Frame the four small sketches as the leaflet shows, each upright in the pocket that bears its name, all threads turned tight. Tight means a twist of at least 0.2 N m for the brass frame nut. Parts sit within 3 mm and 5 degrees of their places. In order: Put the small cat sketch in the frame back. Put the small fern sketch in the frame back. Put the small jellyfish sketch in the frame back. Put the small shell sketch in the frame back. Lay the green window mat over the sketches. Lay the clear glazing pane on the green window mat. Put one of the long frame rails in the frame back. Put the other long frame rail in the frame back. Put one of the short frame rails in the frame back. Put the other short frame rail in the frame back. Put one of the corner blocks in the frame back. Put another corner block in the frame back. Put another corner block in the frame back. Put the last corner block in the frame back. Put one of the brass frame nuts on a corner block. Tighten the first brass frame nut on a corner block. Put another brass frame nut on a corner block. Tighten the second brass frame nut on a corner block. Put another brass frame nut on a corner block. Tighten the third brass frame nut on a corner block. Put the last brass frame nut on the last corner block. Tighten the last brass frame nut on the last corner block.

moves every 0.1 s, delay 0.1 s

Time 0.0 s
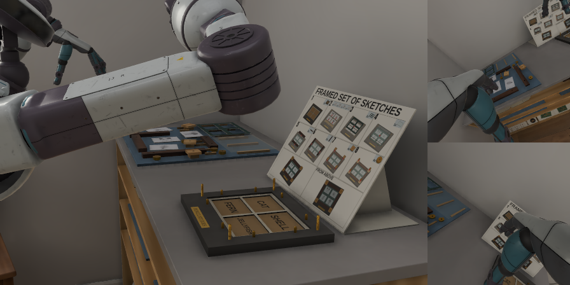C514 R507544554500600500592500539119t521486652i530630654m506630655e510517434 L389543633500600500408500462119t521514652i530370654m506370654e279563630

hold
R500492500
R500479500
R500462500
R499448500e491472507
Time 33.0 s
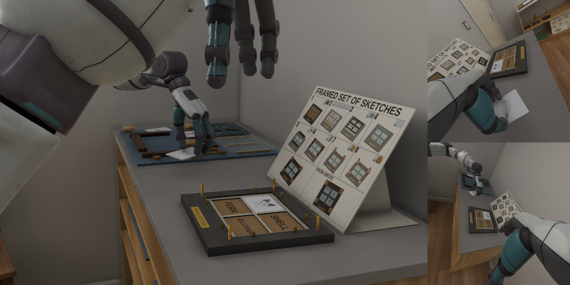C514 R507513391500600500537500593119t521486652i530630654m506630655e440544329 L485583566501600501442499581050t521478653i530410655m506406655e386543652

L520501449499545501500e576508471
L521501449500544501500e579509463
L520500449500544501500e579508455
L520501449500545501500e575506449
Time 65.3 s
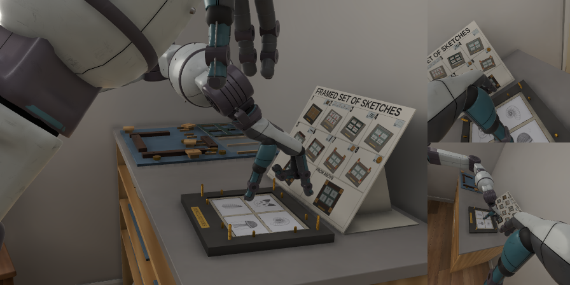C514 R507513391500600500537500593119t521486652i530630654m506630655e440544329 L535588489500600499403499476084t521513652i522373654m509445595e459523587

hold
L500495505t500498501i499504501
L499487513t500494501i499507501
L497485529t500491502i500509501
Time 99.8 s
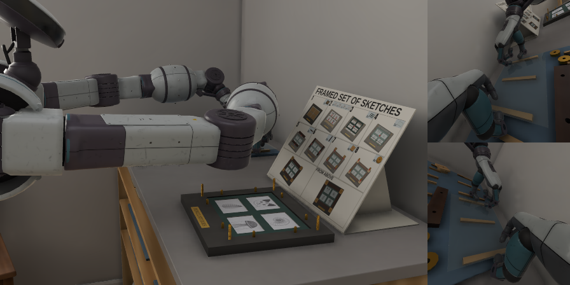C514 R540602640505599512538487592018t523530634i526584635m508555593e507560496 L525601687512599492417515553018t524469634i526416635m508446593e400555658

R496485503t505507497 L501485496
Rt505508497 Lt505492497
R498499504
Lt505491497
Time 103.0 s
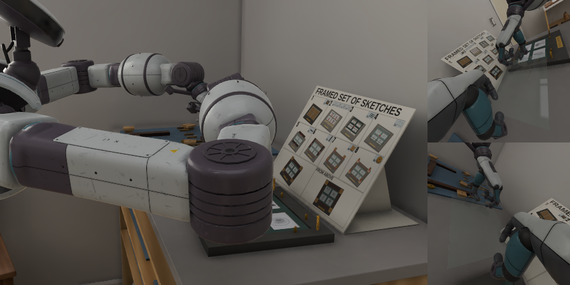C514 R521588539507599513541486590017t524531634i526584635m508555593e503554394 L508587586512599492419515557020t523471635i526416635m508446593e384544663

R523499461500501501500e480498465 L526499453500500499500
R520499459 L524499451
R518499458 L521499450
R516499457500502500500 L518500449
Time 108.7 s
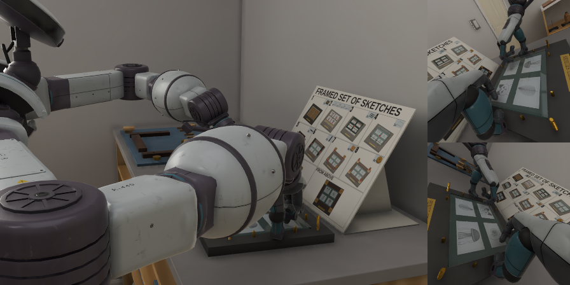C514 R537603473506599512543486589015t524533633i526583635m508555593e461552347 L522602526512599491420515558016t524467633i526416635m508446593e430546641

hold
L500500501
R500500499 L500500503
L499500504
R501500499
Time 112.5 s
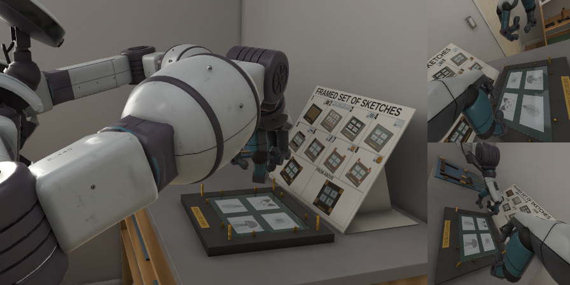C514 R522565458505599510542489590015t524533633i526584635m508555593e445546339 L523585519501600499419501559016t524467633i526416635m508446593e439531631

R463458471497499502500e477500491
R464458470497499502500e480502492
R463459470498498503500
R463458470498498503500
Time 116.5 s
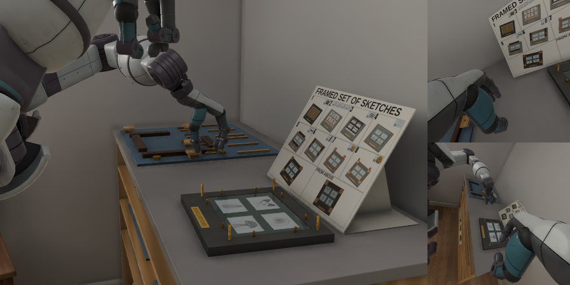C514 R476512419500600500537500593016t524532633i526584635m508555593e434546335 L492583578501600498427499432048t522476653i529406655m506408654e401522654

L471500556502462502500t500501500i500501500m500501500e480503509
L471500556501463502500t500496499i500503500m500502500e477502509
L472500557501463502500t500498500e475496508
L471501557501463502500t500498500e475491505
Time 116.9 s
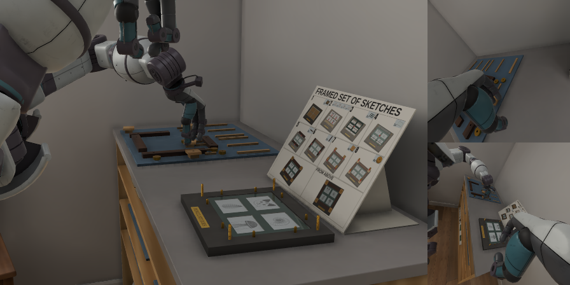C514 R476512419500600500537500593016t524532633i526584635m508555593e434546335 L480583602501600498474498404044t522474653i529409654m506410654e390523658

L472502554501464501500t500495500i500503500m500502500e475496506
L477510544501470501500t499500500i501500500m500499500
L483520533501478502500t500501500m500499500
L491527519501487502500i500499500
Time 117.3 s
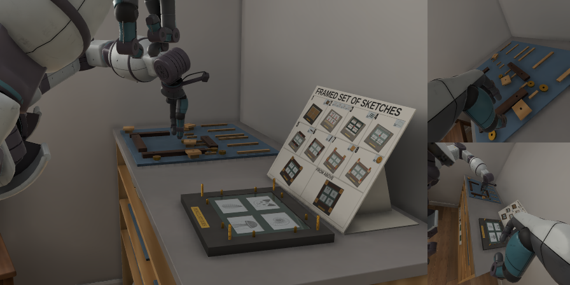C514 R475512419500600500537500593016t524532633i526584635m508555593e433546335 L469585623502600498521498402041t521472653i530411654m506411654e380525661

L497525508t500501500
L499516501501499501500e503504500
Le502498499
hold
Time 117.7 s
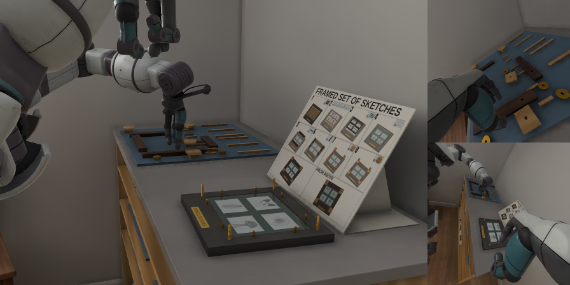C514 R476512419500600500537500593016t524532633i526584635m509555593e434546335 L467594627500600499529499404043t521473653i530410654m506410654e381527662

hold
hold
hold
L500504500
L500511501
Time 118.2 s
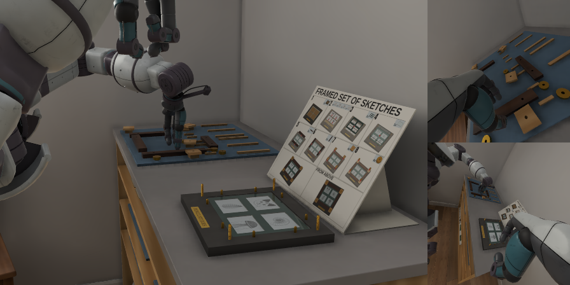C514 R476512419500600500537500593016t524532633i526584635m508555593e434546335 L467594627500600499529499404043t521474653i530410654m506410654e381527662

L500516502
L500517501
L500513500
hold
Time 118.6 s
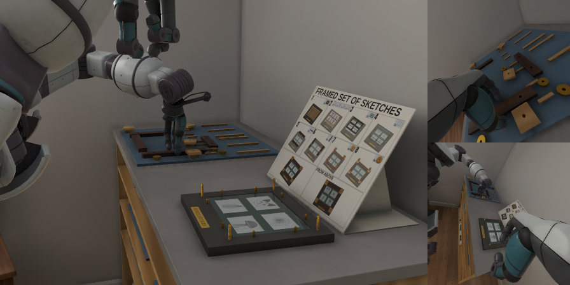C514 R476512419500600500537500593016t524532633i526584635m508555593e434546335 L467600627500600499529499404043t521474653i530410654m506410654e381530662

Lt500496500i500503500m500503500
L500501500t500493500i500507500m500507500
Lt500490500i500510500m500510500
Lt500499500i500501500m499500500
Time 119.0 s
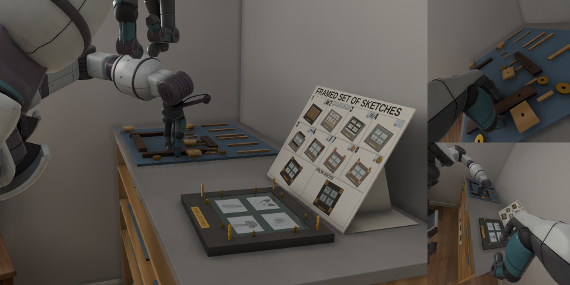C514 R476512419500600500537500593016t524532633i526584635m508555593e434546335 L467601627500600499529499404036t521470653i529414655m506415654e381530662

Lt501493498i500503499m500501499
L499500501t501487497i500507498m500503499
Lt501484497i500510498m500506499
L500500500
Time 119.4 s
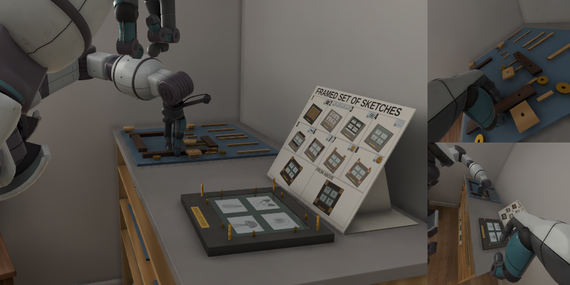C514 R476512419500600500537500593016t524532633i526584635m508555593e434546335 L467601627500600499529499404026t522465652i530418654m506418654e381530662

hold
L500501500t501488497
hold
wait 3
L500487500e498486498
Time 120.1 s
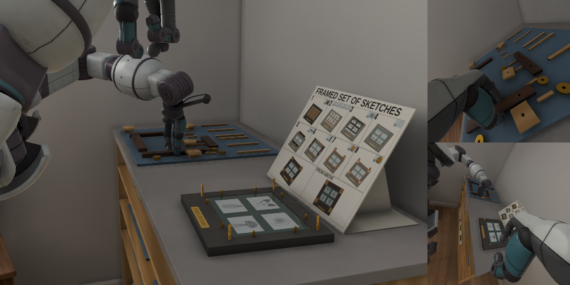C514 R476512419500600500537500593016t524532633i526584635m508555593e434546335 L467601627500600499529499404026t521464653i530419654m505418654e381530662

L501472498e498476496
L504459486500504499500e501472494
L506457472500509500500
L510470455500515501500
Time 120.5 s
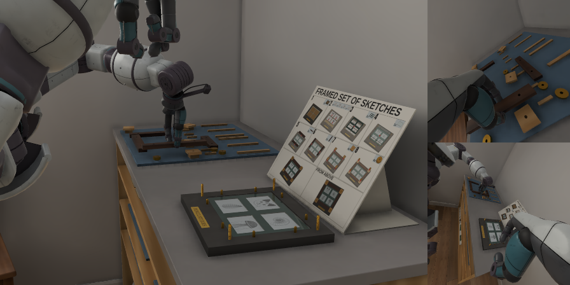C514 R476512420500600500537500593016t524532633i526584635m508555593e434546335 L468588623501600499525499403026t521464653i530419654m505418654e382520660

L514488443500519500500e533485486
L516498438500521500500e538484483
L516500437500522500500e540486481
L515500436499522500500e541489479
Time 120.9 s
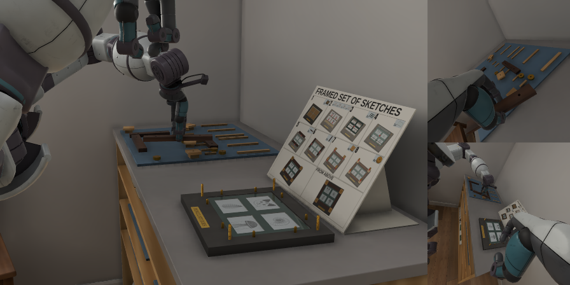C514 R476512419500600500537500593016t524532633i526584635m508555593e434546335 L473583599500600500497500400026t521464653i530419654m505418654e398513653

L514500436499521500500e541489477
L515500436499521500500e542490474
L515501436499522500500e541491472
L515501436499522500500e539492472
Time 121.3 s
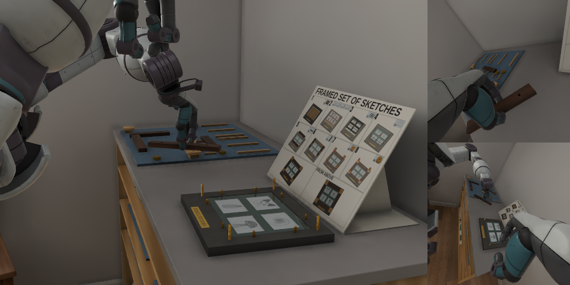C514 R476512419500600500537500593016t524532633i526584635m508555593e434546335 L480583572500600500466500406026t521464653i530419654m505418654e417508641

L515500436498521500500e538493469
L515500436498521500500e537496468
L516500437499522499500e535497467
L516500437499522499500e534499465
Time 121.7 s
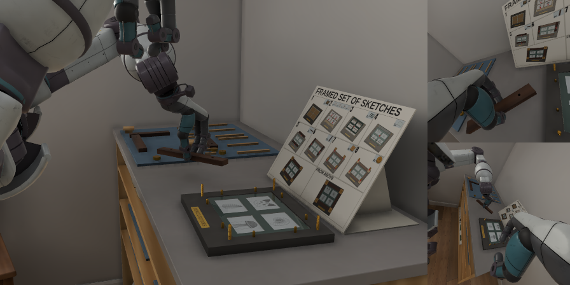C514 R476512419500600500537500593016t524532633i526584635m508555593e434546335 L486582545499600500438499421026t521464653i530419654m505418654e433506627

L515500436499522500500e532499465
L515500436498521500500m501505498e531503464
L515501436498521499500e531512466
L515501437499521499500
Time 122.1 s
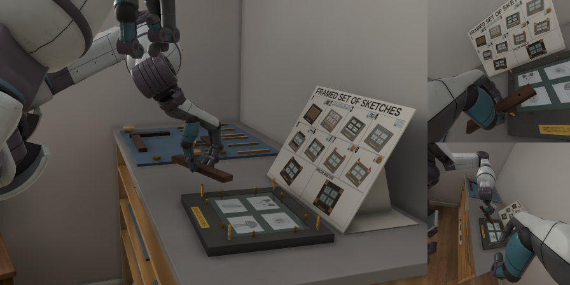C514 R476512419500600500537500593016t524532633i526584635m508555593e434546335 L493582518499600500417499445026t521464653i530419654m506418654e448507611

L515503439499521499500
L512510448498518500500e521511471
L509518461498514500500e517514477
L506524478498508499500e512516487
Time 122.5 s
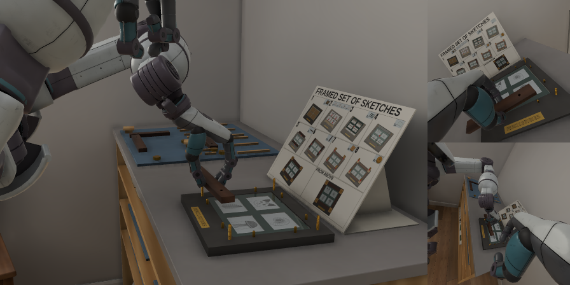C514 R476512419500600500537500593016t524532633i526584635m508555593e434546335 L498585494498600500405499470026t522464653i530419654m506418654e458511597

L503526491
L501517498499501499500
L501506500
hold
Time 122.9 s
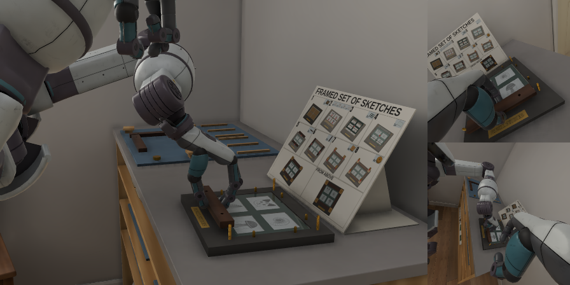C514 R476512420500600500537500593016t524532633i526584635m508555593e434546335 L499594490499600500403499475026t522464653i530419654m506418654e460516595

hold
hold
L501501500
L501502500500499500500
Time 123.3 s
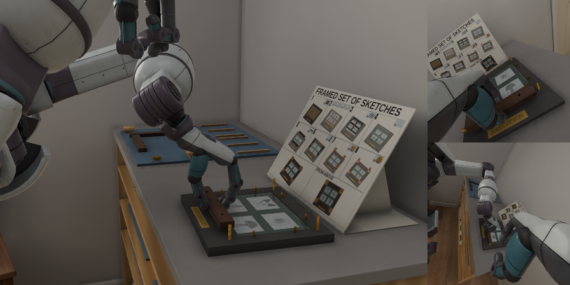C514 R476512419500600500537500593016t524532633i526584635m508555593e434546335 L499594490500600499403499475026t522464653i530419654m506418654e460516596

L500503500
L500505500
L500506500
L500506500500501500500
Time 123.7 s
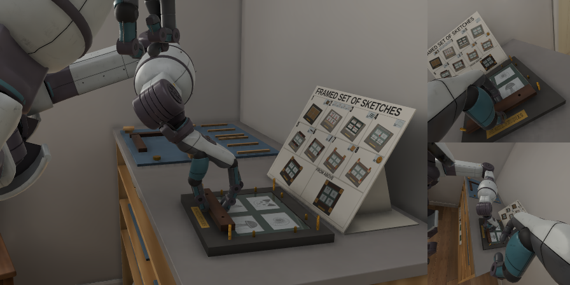C514 R476512419500600500537500593016t524532633i526584635m508555593e434546335 L499596490500600499403499474026t522464653i530419654m506418654e461517595

L500505500
L500505500
L500505500
hold
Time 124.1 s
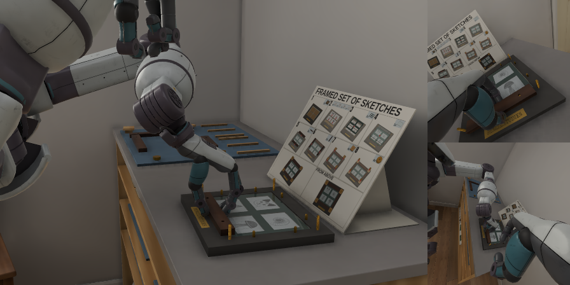C514 R476512419500600500537500593016t524532633i526584635m508555593e434546335 L499598490500600499403499475026t521464653i530419654m506418654e461519595

L500500500
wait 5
Lt502490498i500507499m500504499
Lt501496499i500503499m500502499
Lt500501500i500499500m500499500
hold
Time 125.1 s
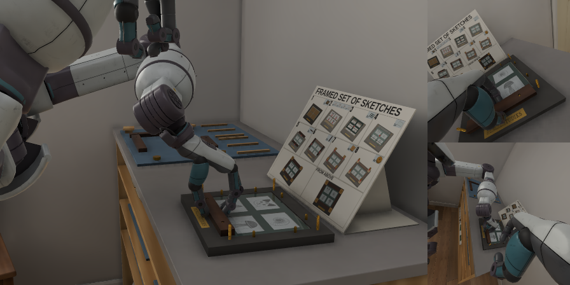C514 R476512419500600500537500593016t524532633i526584635m508555593e434546335 L499598490500600499403499475027t522465653i530418654m506418654e461519595

Li500499500m500499500
Lt500501500i500499500m500499500
Lt500502500i500498500m500498500
Lt500507500i500494500m500495500
Lt500508500i500495500
Lt500508500
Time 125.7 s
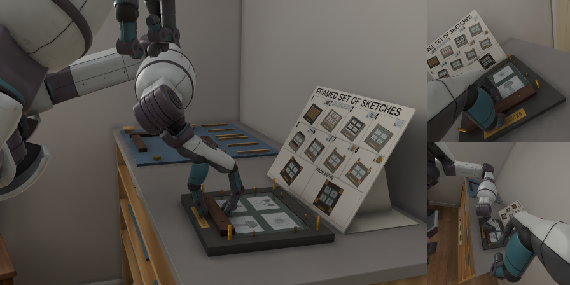C514 R476512419500600500537500593016t524532633i526584635m508555593e434546335 L500598490500600499403499475039t522471653i530412654m506413654e461519595

L500499500
L500490500t500501500
L500477502i500499500m500498500
L501468515t500499500
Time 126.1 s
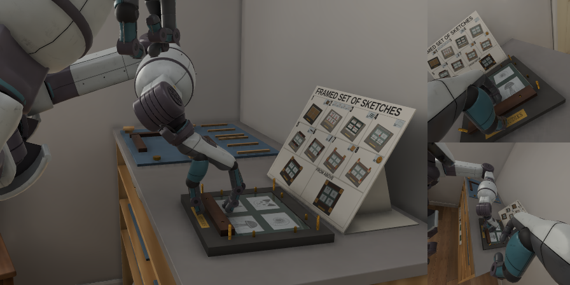C514 R476512419500600500537500593016t524532633i526584635m508555593e434546335 L500593490500600500403500475044t521475653i530411655m506411654e460516596

L503464531t500499500e478483531
L504474547e471488542
L505489557e467499551
L505499563e463507555
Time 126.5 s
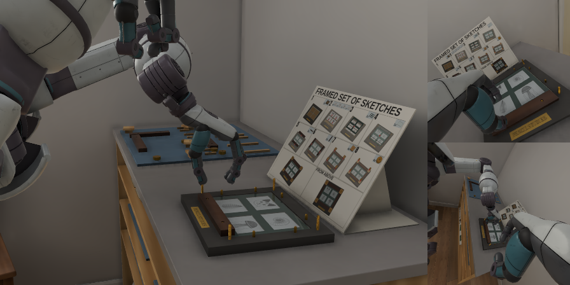C514 R475512419500600500537500593016t524532633i526584635m508555593e434546335 L501583508500600499403500475044t522474653i530411655m506410654e448512613

L504500563e460507552
L499500562500499501500e458509549
L495500562500499500500e454509547
L491500562e450510545
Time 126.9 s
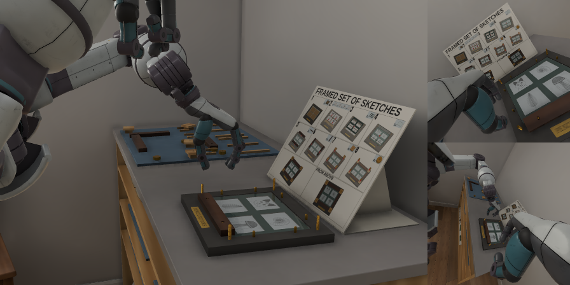C514 R476512419500600500537500593016t524532633i526584635m508555593e434546335 L501583535500600499403500475044t522474653i530411655m506410654e430516635

L488500562e447512542
L485500561e445513538
L482500560e441511535
L480500559e439512531
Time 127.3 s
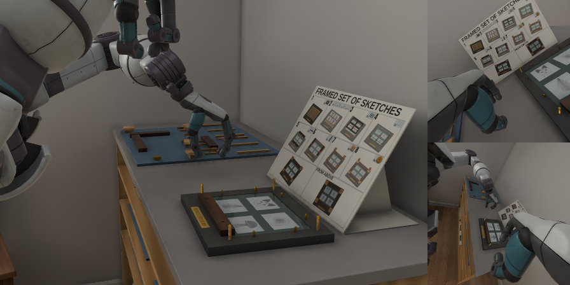C514 R476512419500600500537500593016t524532633i526584635m508555593e434546335 L494583561500600499403500475044t522474653i530411655m506410654e405521652

L478501559e437514527
L478500558500499501500
L477500558
L477500558501499500500e438517514
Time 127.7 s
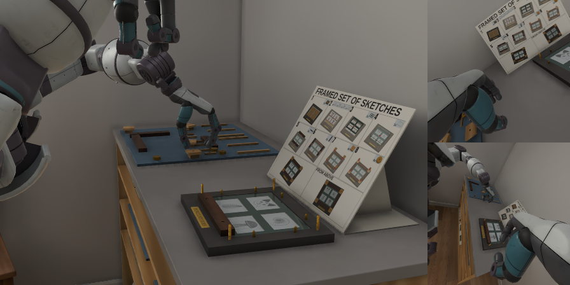C514 R476512419500600500537500593016t524532633i526584635m508555593e434546335 L485583586500600499403500474044t522474653i530411655m506410654e377529663

L475500558e436515510
L474500556
L472501556
L470501555500500501500
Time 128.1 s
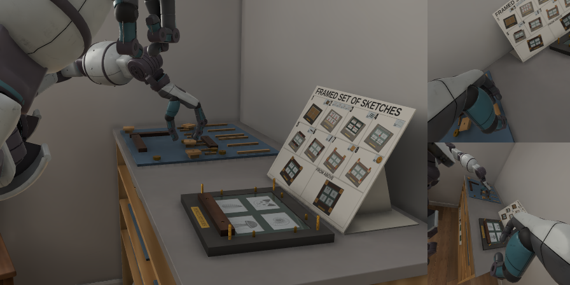C514 R476512419500600500537500593016t524532633i526584635m508555593e434546335 L473583611501600499403501474044t522474653i530411655m506410654e350537666

L468501554
L465500551500499500500
L462499550
L459500547
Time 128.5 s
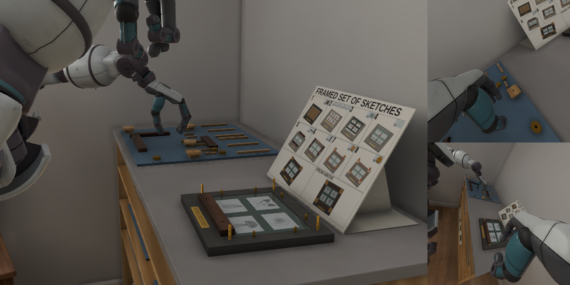C514 R476512419500600500537500593016t524532633i526584635m508555593e434546335 L458583633501600499404501473044t522474653i530411655m506410654e324546662

L457500545
Re501500499 L456500544e452520481
L456502542e456521480
L463508535e465517482
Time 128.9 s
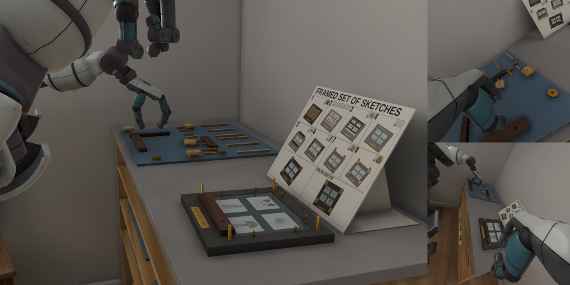C514 R476512419500600500537500593016t524532633i526584635m508555593e434546335 L440583652501600500404501473044t522474653i530411655m506410654e302554654

L470517528e473512484
L482523517e483508489
L492525508e490506493
L498518502
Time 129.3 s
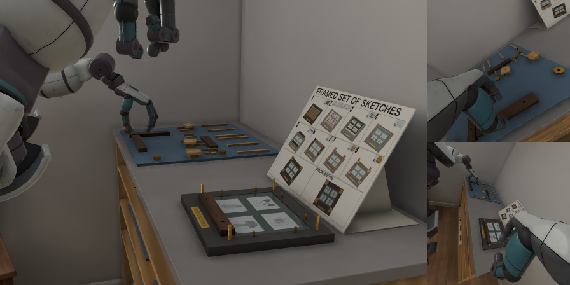C514 R476512419500600500537500593016t524532633i526584635m508555593e435546335 L431592660501600499404501473044t522474653i530411655m506410654e293559648

hold
hold
hold
L500501500
L500506500
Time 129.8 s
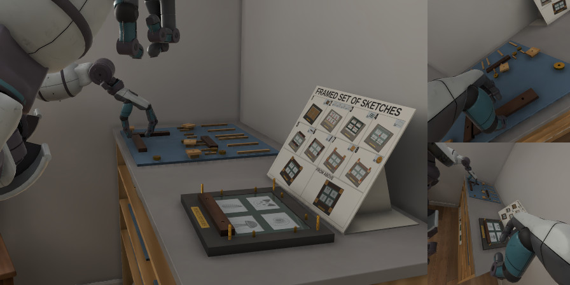C514 R476512419500600500537500593016t524532633i526584635m508555593e434546335 L431593660501600500404501473044t522474653i530411655m506410654e293559648

L501513500
L501516499
L500516500500499500500
L500510500
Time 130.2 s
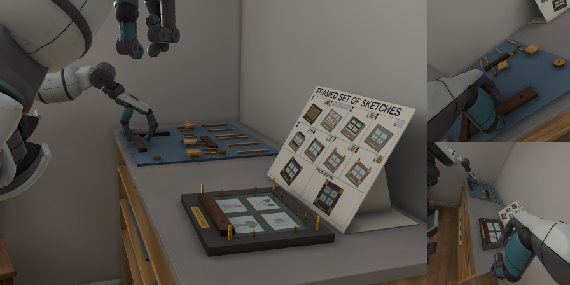C514 R476512419500600500537500593016t524532633i526584635m508555593e434546335 L431599660501600500404501473044t522474653i530411655m506410654e292559648

L500504500i500501500m500501500
Lt500496500i500504500m500504500
L500501500t500492500i500508500m500508500
Lt500489500i500511500m500510500
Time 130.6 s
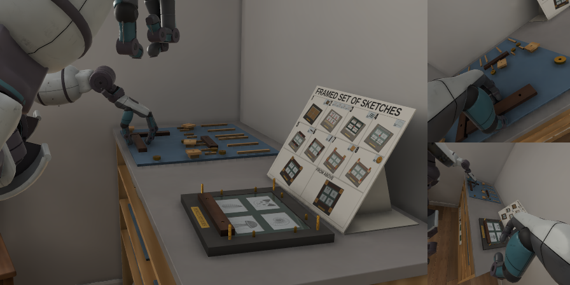C514 R476512419500600500537500593016t524532633i526584635m508555593e434546335 L431600660501600500404501472041t522473653i530411655m506412654e292559648

Lt500496500i500504500m499500500
L499501499t500496499i500504499m500501500
Lt501492498i500506498m500502499
L500500500t501488497i500510497m500506498
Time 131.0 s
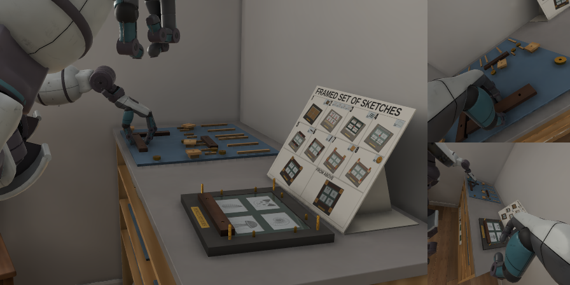C514 R476512419500600500537500593016t524532633i526584635m508555593e434546335 L431600660501600500404501472028t522465653i530417655m506417654e292559647

L500500500
hold
Lt501489497
hold
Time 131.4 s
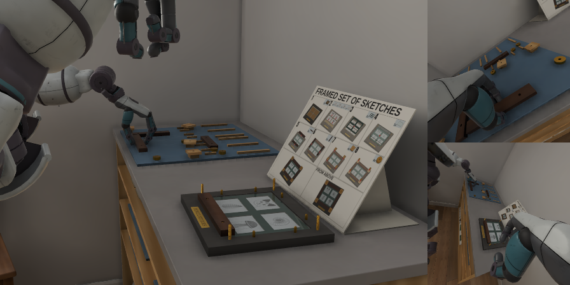C514 R476512419500600500537500593016t524532633i526584635m508555593e434546335 L431600660501600499404501472026t522464652i530419654m506418654e292559648

hold
L500487500
L502472498
L510460489
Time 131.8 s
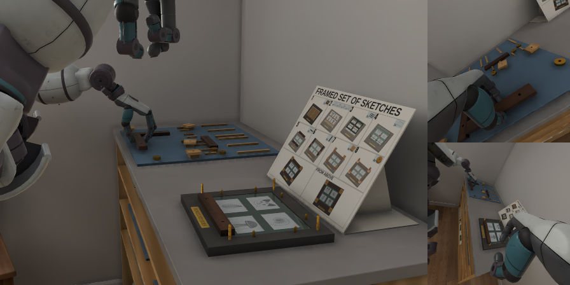C514 R476512420500600500537500593016t524532633i526584635m508555593e434546335 L431595660501600499404501472026t522464652i530419654m506418654e293558648

L520458478
L531471465
L539488456
L542498451
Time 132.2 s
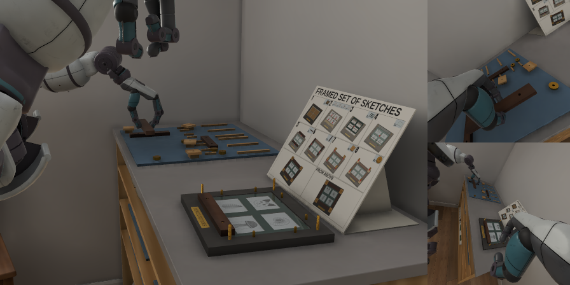C514 R476512419500600500537500593016t524532633i526584635m508555593e434546335 L443582646501600500404501472026t522464652i530419654m506418654e306552656

L541500450
L541500450500501500500
Re499500501 L540500450e558479514
L540500449e561476511
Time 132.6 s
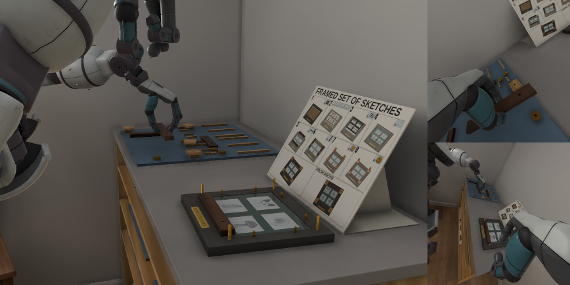C514 R476512419500600500537500593016t524532633i526584635m508555593e434546335 L461583625500600499404500473026t522464652i530419654m506418654e330544664

L539498449e565478507
L539500448e566479504
L539500448500501499500e567478499
L538499448e568482495
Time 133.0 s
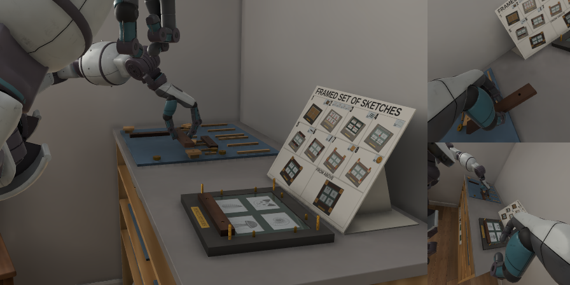C514 R476512419500600500537500593016t524532633i526584635m508555593e434546335 L478583603500600500404500473026t522464652i530419654m506418654e360534665

L537500448e570483489
L537500447e569483485
L537500447e569486480
L537499447e567487476
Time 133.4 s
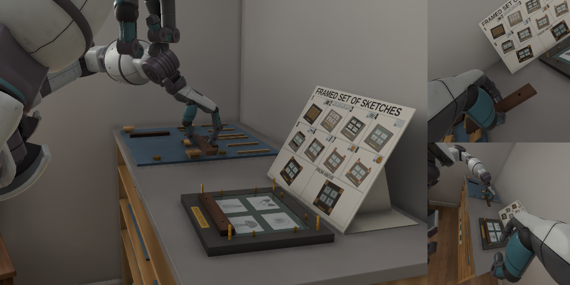C514 R476512419500600500537500593016t524532633i526584635m508555593e434546335 L494583580500600500404499473026t522464652i530419654m506418654e390527659

L538499448499501499500e563487472
L537500448e559489470
L536501447e559492465
L536500447e557493461
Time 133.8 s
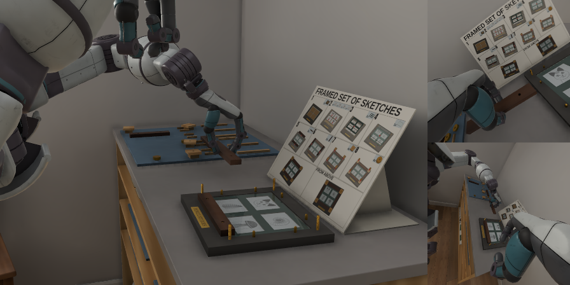C514 R476512419500600500537500593016t524532633i526584635m508555593e434546335 L510583557500600499403499474026t522464652i530419654m506418654e417522646

L536500447e553496460
L535499447500501499500e549496458
L534499446e546496455
L533500446500501499500e543498453
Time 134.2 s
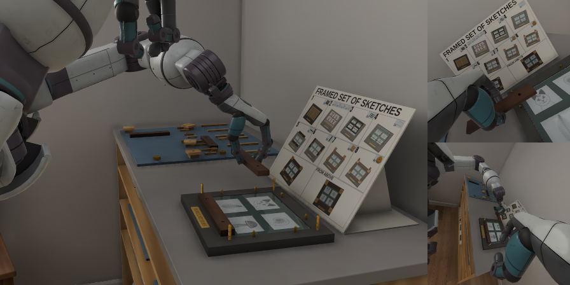C514 R476512419500600500537500593016t524532633i526584635m508555593e434546335 L526582534499600499403499475026t522464652i530419654m506418654e440519627

L533501446e540499451
L533499446e537501450
L531501447e533502450
L526509455500501499500e527507457
